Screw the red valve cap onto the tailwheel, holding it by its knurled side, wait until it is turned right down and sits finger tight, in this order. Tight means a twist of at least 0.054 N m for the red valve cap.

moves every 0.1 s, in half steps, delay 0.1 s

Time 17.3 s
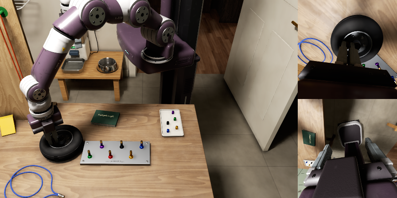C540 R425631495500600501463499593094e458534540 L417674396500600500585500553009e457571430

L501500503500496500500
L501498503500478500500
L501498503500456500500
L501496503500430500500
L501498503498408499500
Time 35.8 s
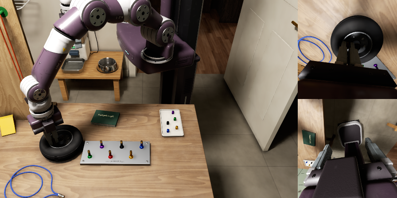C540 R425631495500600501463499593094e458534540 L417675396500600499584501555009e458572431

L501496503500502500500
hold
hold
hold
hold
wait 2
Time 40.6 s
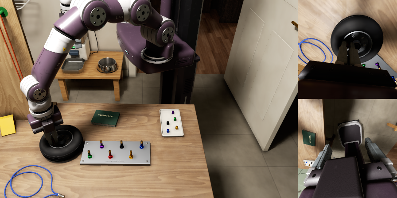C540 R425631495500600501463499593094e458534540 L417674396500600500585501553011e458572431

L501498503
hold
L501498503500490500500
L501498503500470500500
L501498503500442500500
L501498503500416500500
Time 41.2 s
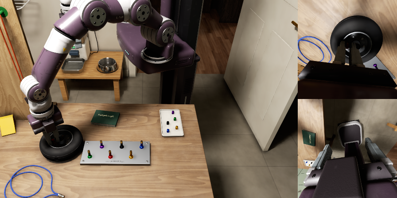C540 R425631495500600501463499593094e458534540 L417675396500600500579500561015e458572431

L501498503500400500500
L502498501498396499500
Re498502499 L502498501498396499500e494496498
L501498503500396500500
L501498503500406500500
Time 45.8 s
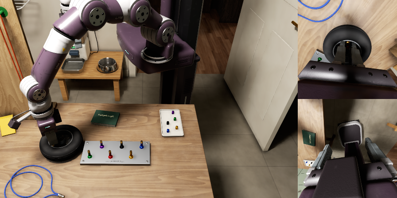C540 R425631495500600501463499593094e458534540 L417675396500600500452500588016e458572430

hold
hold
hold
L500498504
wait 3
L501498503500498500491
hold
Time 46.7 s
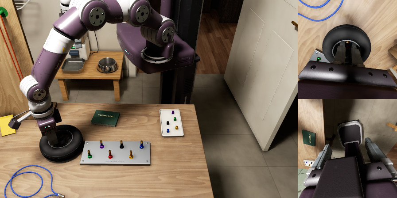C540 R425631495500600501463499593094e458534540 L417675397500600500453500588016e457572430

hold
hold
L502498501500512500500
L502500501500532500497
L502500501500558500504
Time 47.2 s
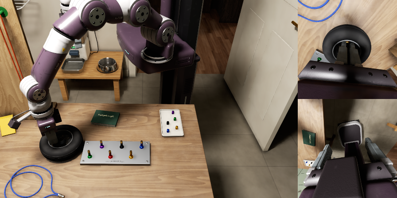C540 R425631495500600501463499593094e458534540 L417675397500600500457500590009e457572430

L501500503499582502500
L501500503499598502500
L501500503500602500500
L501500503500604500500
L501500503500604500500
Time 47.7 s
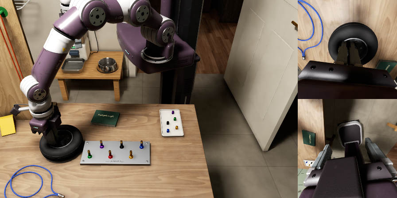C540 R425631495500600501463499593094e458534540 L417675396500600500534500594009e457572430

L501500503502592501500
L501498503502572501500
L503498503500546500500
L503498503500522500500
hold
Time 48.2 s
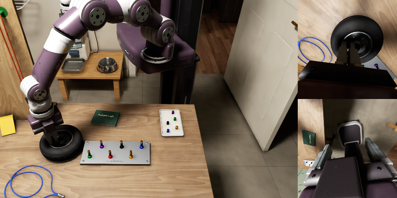C540 R425631495500600501463499593094e458534540 L417675396499600499584501555009e458571430

hold
L503498503501498498510
L503498503501498498506
hold
hold
L499498502500496500500
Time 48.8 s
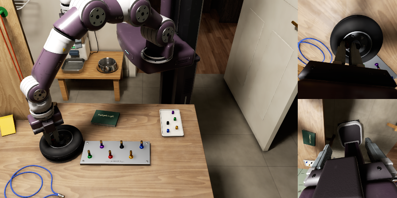C540 R425631495500600501463499593094e458534540 L418675396500600500584500554015e458572430

L499498502500480500500
L501496503498458499500
L501496503498428499500
L501496503500406500500
L501498503500398500500
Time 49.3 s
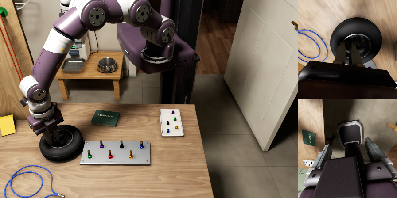C540 R425631495500600501463499593094e458534540 L417675396500600500565500576015e457572430

L501498503498396499500
L501498503498396499500
L501496503498400499500
L501496503500416500500
L501498503500440500500
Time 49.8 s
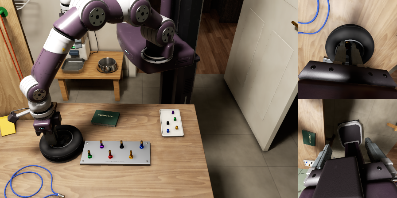C540 R425631495500600501463499593094e458534540 L417675396500600500478500598015e457572430

L502498501500466500500
hold
hold
hold
L501498503498500499492
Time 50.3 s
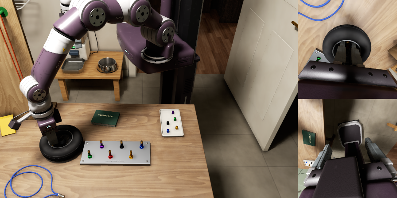C540 R425631495500600501463499593094e458534540 L417675396500600500451500587015e458572430

hold
hold
hold
L501498503500512500497
L501498503500532500504
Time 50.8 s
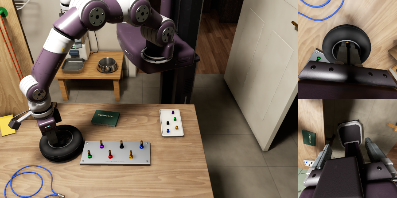C540 R425631495500600501463499593094e458534540 L417675396500600500451500587009e457572430

L501500503500558500500
L501500503502584501500
L501500503502598501500
L501500503499604502500
L501500503499606502500
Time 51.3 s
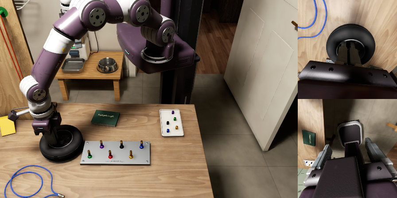C540 R425631495500600501463499593094e458534540 L417675396500600500506500600009e457572430

L501500503502606501500
L500498504503592499500
L500498504500574500500
L502498505500548500500
hold
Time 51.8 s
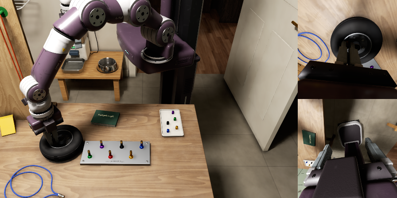C540 R425631494500600501463499593094e458534540 L417675396500600500579500562009e458572430

hold
hold
L501498503500500500510
L501498503500500500506
hold
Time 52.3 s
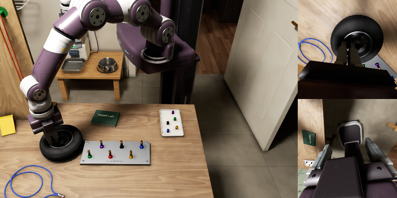C540 R425631495500600501463499593094e458534540 L417675396500600500585500553019e458572431

hold
L501496503500488500500
L501496503500468500500
L501496503500442500500
L501498503500416500500
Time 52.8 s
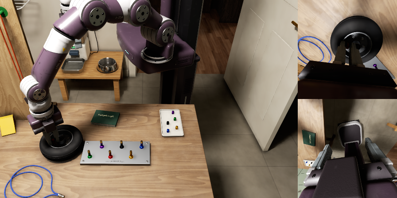C540 R425631495500600501463499593094e458534540 L417675397500600500579500561015e458572431

L501498503500402500500
L501498503498398499500
L501496503498396499500
L501496503498396499500
L502498501500408500500
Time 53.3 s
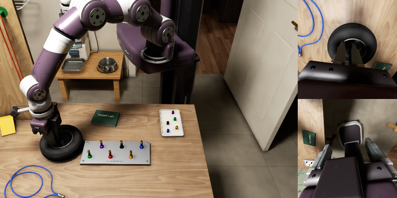C540 R425631495500600501463499593094e458534540 L417675397500600500506500600015e458572431

L502498501500426500500
L501498503500452500500
hold
L501498503498496499500
hold
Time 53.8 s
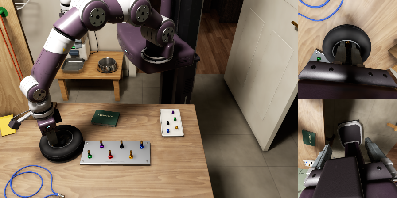C540 R425631495500600501463499593094e458534540 L417675397500600500452500588015e458572430

hold
hold
L501496503500500500492
hold
hold
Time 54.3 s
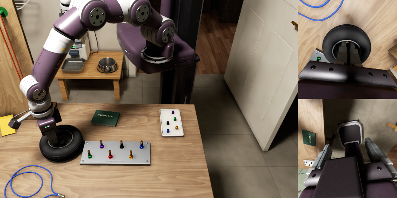C540 R425631495500600501463499593094e458534540 L417675397500600500452500588009e458572431

hold
L501498503499512502497
L501498503499532502500
L501498503500558500500
L501498503500582500500
L501498503502598501500
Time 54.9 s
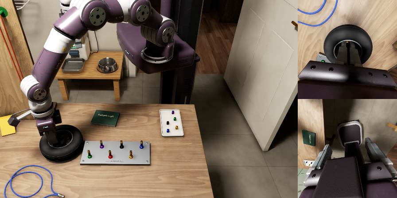C540 R425631495500600501463499593094e458534540 L417675396500600499473501596009e458572431

L501498503502602501500
L501498503500604500500
L501498503500604500500
L500498504502592501500
L500498504502572501500
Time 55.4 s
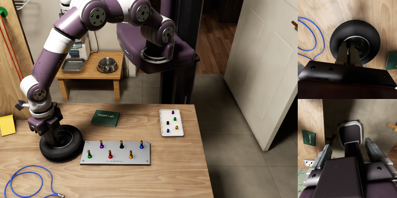C540 R425631495500600501463499593094e458534540 L417675396500600499559501580009e458572431

L500498504500546500500
L503498503500522500500
hold
hold
hold
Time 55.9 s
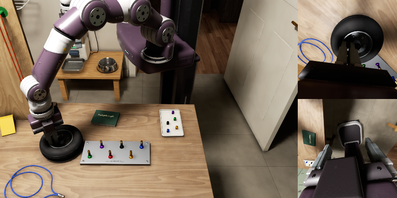C540 R425631495500600501463499593094e458534540 L417675396499600500585501553009e458572431

L503496503500498500506
hold
L499496502
L499498502
L501498503500488500500
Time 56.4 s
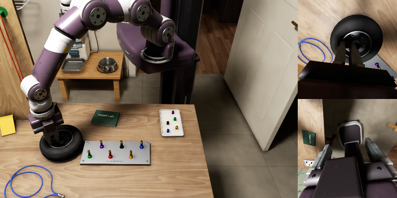C540 R425631495500600501463499593094e458534540 L417675396499600500585501553015e458571431

L501496503500468500500
L501496503500442500500
L501496503500416500500
L501498503500402500500
L501498503498396499500
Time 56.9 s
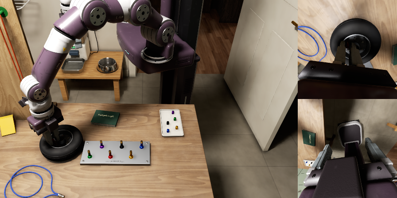C540 R425631495500600501463499593094e458534540 L417675397500600500558500581015e458571431

L501498503499396497500
L501498503500394500500
L502498501500406500500
L502496501498426499500
L501496503498454499500
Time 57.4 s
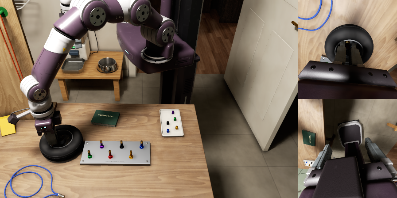C540 R425631495500600501463499593094e458534540 L417675397500600500471500596015e458572430

L501498503500478500500
L501498503
hold
hold
L501498503500502500492
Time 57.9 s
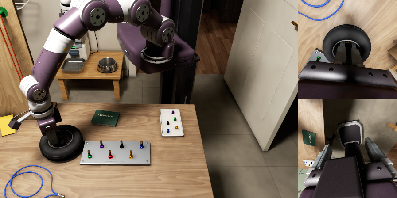C540 R425631495500600501463499593094e458534540 L417675396500600500451500587015e458572430

hold
hold
hold
L502498501500510500497
L502498501500530500500
L501498503499558502500
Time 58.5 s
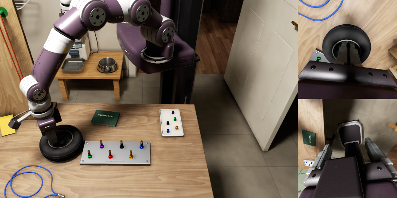C540 R425631495500600501463499593094e458534540 L417675397500600500454500589008e458572430

L501498503499584502500
L501498503500600500500
L501498503500604500500
L501498503500604500500
L501498503500606500500
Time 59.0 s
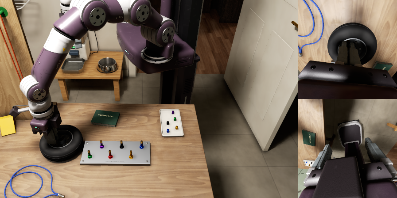C540 R425631495500600501463499593094e458534540 L417675396500600500525500597008e458572431

L501498503502596501500
L500498504502574501500
L500498504500546500500
L500498504500520500500
L502498505500504500504
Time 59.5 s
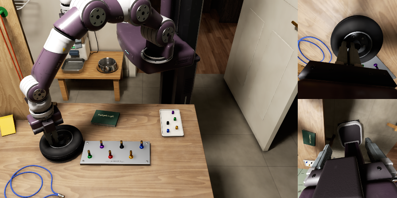C540 R425631495500600501463499593094e458534540 L417675396500600500584500555009e458572431

hold
hold
hold
L501498503502500501500
hold
hold
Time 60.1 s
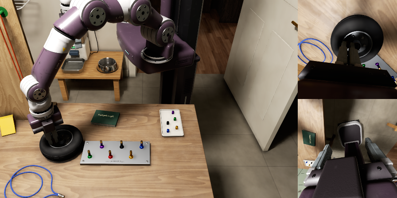C540 R425631495500600501463499593094e458534540 L417675396500600500585500553009e458572431

L501498503500498500510
L501498503500500500507
hold
hold
L501496503500496500500
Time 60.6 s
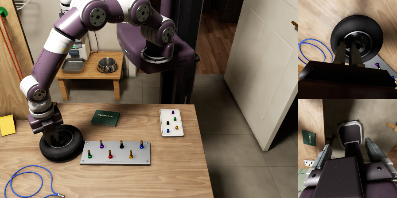C540 R425631495500600501463499593094e458534540 L417675397500600500585500553016e458572430

L501496503500478500500
L501498503498456499500
L501498503498428499500
L501498503500408500500
L502498501500398500500
